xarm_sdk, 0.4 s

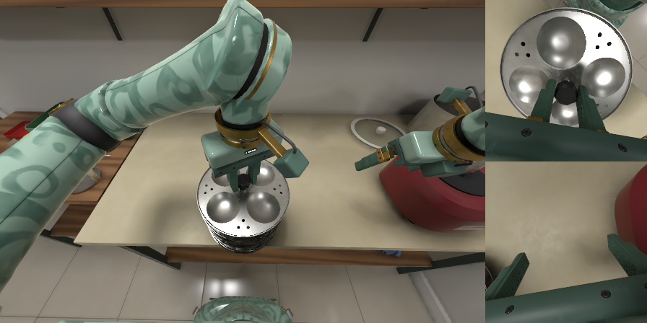R 430 -325 181, 38 0 -93, 1 -100 0, 110. L 370 2 202, 0 -1 -100, -44 90 -1, 29. Base. Camera 196 0 468, 64 1 -77, 1 -100 0
right.set_servo_cartesian([430.3, -324.9, 181.1, 179.8, -22.3, 0.6])
right.set_gripper_position(847)
left.set_servo_cartesian([370.5, 1.6, 202.0, -179.7, -0.4, -153.8])
left.set_gripper_position(224)
base.move(0.0, 0.0, 0.0)

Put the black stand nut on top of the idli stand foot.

right.set_servo_cartesian([430.5, -324.6, 181.0, 179.7, -22.3, 0.6])
right.set_gripper_position(850)
left.set_servo_cartesian([370.7, 2.3, 201.1, -179.7, -0.4, -151.0])
left.set_gripper_position(355)
base.move(0.0, 0.1, 0.0)
